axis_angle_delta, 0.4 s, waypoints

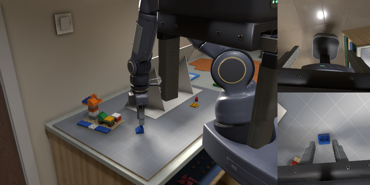R 155 -533 67, 0 0 -100, 42 91 0, 39. L 468 71 454, 0 0 -100, 0 -100 0, 110. Base. Camera 660 237 577, -50 -77 -39, -83 55 -3

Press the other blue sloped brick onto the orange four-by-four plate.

right position: -0.1 0.1 -0.7; rotation: 0.03 -0.14 -0.99 0.3
left position: 0.0 0.0 0.0; rotation: 0.24 -0.97 0.00 0.1
base: 0.0 0.0 0.0
